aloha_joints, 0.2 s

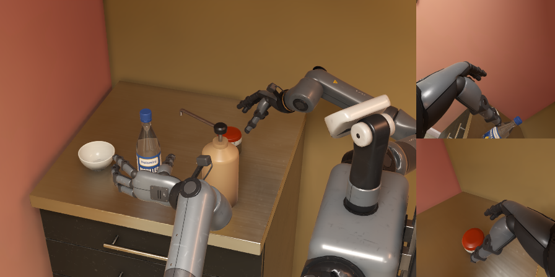R joints -46 58 57 121 -118 57 -102, 428 -516 118, 62 27 -73, 39 -92 -1, 96, tips 17 -9 123, 29 103 124, 6 103 125, -13 40 67. L joints 59 65 -26 135 -144 66 -38, 517 3 323, 51 -85 -16, -86 -51 -5, 96, tips 17 13 122, 29 -106 124, 6 -107 125, -18 -107 121. Torso joints 656. Camera 9 1077 1244, 26 -77 -59, -95 -31 -1
[1.022, 1.141, -0.454, 2.359, -2.515, 1.155, -0.667, 1.00, 0.017, 0.013, 0.122, 0.029, -0.106, 0.124, 0.006, -0.107, 0.125, -0.018, -0.107, 0.121, -0.803, 1.020, 0.991, 2.113, -2.055, 0.989, -1.777, 1.00, 0.017, -0.009, 0.123, 0.029, 0.103, 0.124, 0.006, 0.103, 0.125, -0.013, 0.040, 0.067, 0.656]

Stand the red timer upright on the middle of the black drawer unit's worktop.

[1.022, 1.140, -0.455, 2.358, -2.516, 1.155, -0.668, 1.00, 0.017, 0.013, 0.122, 0.029, -0.106, 0.124, 0.006, -0.107, 0.125, -0.018, -0.107, 0.121, -0.802, 1.022, 0.989, 2.114, -2.059, 0.989, -1.772, 1.00, 0.017, -0.010, 0.123, 0.029, 0.103, 0.125, 0.006, 0.104, 0.125, -0.013, 0.040, 0.067, 0.656]
